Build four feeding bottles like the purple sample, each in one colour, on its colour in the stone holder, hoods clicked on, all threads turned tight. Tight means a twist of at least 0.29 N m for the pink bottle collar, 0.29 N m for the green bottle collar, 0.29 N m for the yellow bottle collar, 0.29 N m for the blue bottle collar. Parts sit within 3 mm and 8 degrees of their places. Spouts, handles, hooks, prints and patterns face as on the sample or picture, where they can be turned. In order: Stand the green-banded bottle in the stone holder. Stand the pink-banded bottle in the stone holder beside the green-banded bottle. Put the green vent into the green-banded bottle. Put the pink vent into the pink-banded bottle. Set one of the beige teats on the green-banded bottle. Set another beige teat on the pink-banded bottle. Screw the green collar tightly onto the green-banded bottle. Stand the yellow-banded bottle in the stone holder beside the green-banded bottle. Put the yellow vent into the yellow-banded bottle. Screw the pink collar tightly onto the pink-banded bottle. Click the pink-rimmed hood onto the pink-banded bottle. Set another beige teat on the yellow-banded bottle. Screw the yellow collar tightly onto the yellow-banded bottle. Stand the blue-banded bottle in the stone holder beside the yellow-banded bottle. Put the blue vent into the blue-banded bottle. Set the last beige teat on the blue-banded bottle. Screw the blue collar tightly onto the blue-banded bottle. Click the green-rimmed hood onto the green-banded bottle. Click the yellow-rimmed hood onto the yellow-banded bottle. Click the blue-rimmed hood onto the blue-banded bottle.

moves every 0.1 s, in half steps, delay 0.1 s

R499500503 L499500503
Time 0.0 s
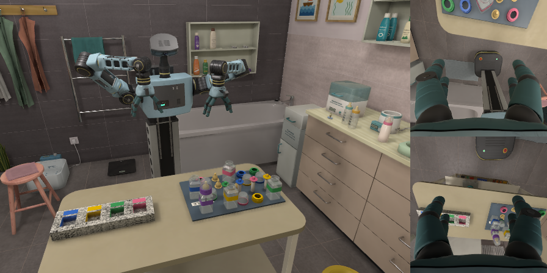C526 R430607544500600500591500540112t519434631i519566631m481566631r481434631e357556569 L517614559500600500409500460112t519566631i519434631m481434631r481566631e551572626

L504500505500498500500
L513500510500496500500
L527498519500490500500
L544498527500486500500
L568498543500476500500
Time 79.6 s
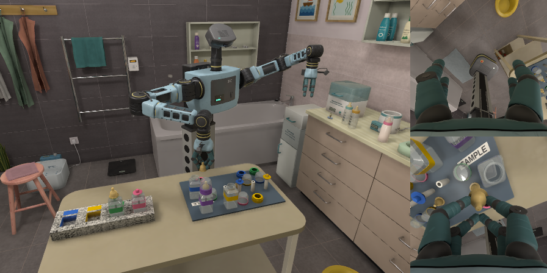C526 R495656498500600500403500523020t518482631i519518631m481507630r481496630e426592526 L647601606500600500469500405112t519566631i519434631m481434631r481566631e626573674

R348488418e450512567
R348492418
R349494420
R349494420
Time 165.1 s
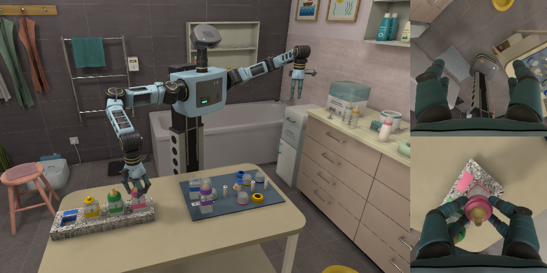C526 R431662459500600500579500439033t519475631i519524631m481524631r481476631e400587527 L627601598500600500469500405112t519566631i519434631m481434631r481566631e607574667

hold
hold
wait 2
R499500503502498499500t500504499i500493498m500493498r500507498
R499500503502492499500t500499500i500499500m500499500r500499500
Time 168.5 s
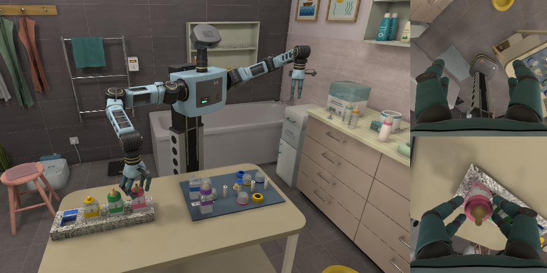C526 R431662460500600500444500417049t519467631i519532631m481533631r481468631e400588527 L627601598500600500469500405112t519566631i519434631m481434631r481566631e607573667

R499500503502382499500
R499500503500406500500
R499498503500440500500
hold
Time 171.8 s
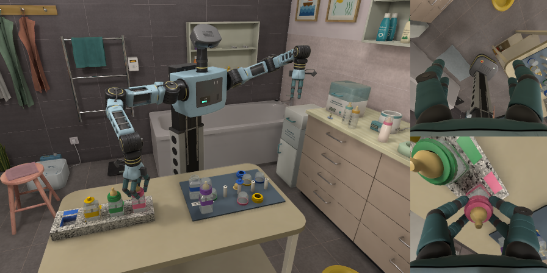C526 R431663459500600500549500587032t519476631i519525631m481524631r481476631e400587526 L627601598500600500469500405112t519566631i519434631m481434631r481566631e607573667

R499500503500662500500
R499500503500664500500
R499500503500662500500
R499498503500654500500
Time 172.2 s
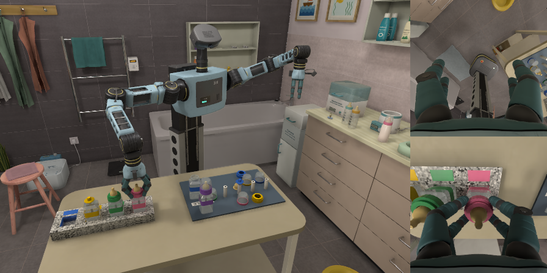C526 R431663459500600500598500517032t519476631i519525631m481524631r481476631e400588527 L627601598500600500469500405112t519566631i519434631m481434631r481566631e607573667

R499498503500640500500
R499500503500614500500
R499498503500588500500
R499498503500556500500
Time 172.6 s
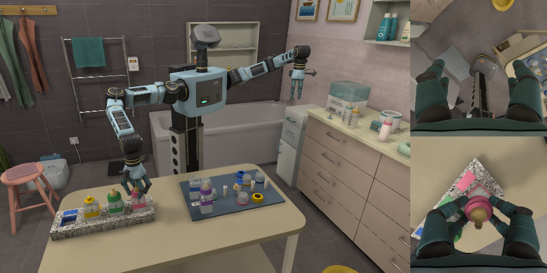C526 R431663459500600500585500447032t519476631i519525631m481524631r481476631e400587526 L627601598500600500469500405112t519566631i519434631m481434631r481566631e607573667

hold
hold
hold
hold
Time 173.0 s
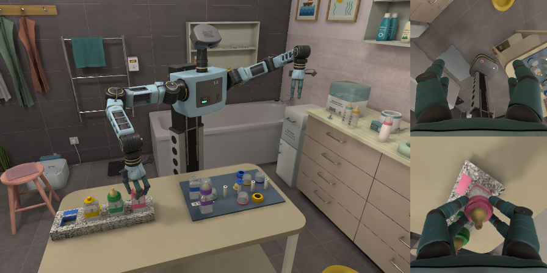C526 R431663459500600500574500432032t519476631i519525631m481524631r481476631e400587526 L627601598500600500469500405112t519566631i519434631m481434631r481566631e607573667

hold
R501498502500496500500t500503500i500494499m500494499r500506499
R501498502500494500500t500499500i500499500m500501500r500501500
R501496502499484498500t500498500i500502500m500502500r500498500
R501496502499472498500t500496500i500504500m500504500r500496500
R499496503500450500500t500493500i500507500m500506500r500493500
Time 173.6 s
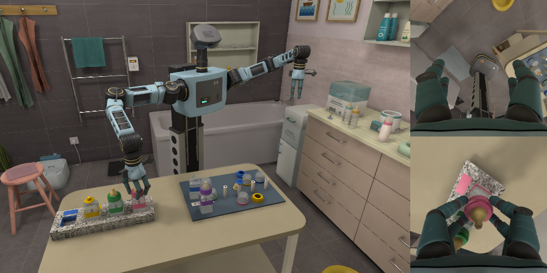C526 R431663459500600500576500435035t519475631i519526631m481526631r481474631e400587526 L627601598500600500469500405112t519566631i519434631m481434631r481566631e607573667

R499496503500424500500t499493500i500507500m500507500r500493500
R499496503500396500500t499496500i500504500m500504500r500495500
R501498502500374500500r500498500e499508498
R501498502500362500500
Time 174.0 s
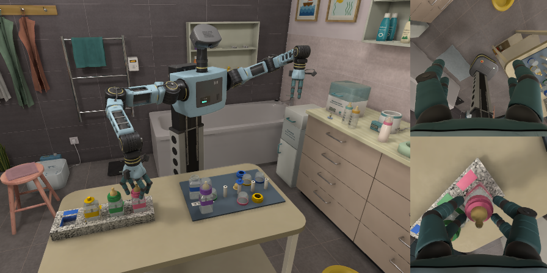C526 R431663459500600500594500465049t519468631i519532631m481532631r481468631e400587527 L627601598500600500469500405112t519566631i519434631m481434631r481566631e607573667

R501498502500356500500
R499498503500354500500
R499498503500354500500
R499498503500354500500
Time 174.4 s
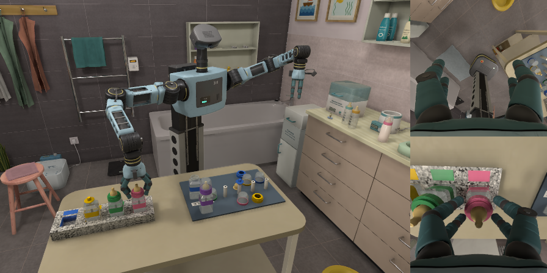C526 R431663459500600501592500539049t518468631i519532631m481532631r481468631e400588527 L627601598500600500469500405112t519566631i519434631m481434631r481566631e607573667

R501500502500354500500
R501500502500352500500
R501498502500352500500
R499498503500352500500
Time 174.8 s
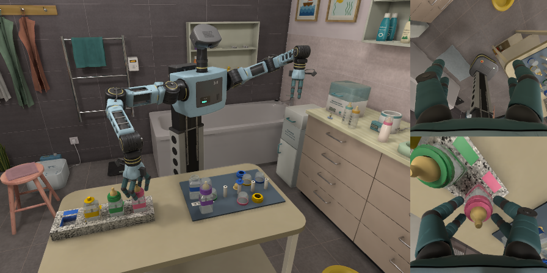C526 R431663459500600501536499593049t518468631i519532631m481532631r481468631e400587526 L627601598500600500469500405112t519566631i519434631m481434631r481566631e607573667

R499498503500354500500e498504501
R499498503500354500500
R499498503499354498500
R498498501499360498500
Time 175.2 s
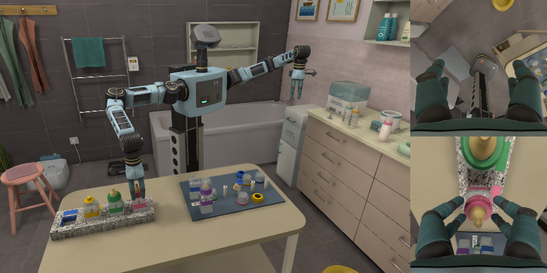C526 R431663460499600500458499591049t518468631i519532631m481532631r481468631e400588526 L627601598500600500469500405112t519566631i519434631m481434631r481566631e607574667

R498500501500368500500
R501500502500390500500
R501498502500414500500
R501498502500446500500
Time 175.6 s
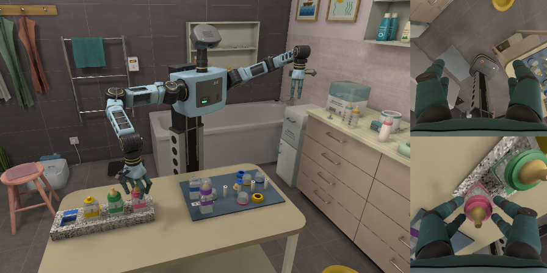C526 R431663459499600500408499540049t518468631i519532631m481532631r481468631e400587526 L627601598500600500469500405112t519566631i519434631m481434631r481566631e607574667

hold
R499498503500488500500
hold
hold
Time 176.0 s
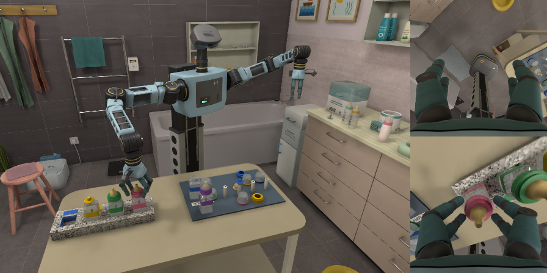C526 R431663459499600500401499517049t518468631i519532631m481532631r481468631e400587526 L627601598500600500469500405112t519566631i519434631m481434631r481566631e607573667

hold
R499500503499504498500t500505500i500495500m500495500r500505500
R499502503499508498500
R499502503500512500500t500505500i500495500r500505500
R501502502500518500500t500505500i500495500m500495500r500505500
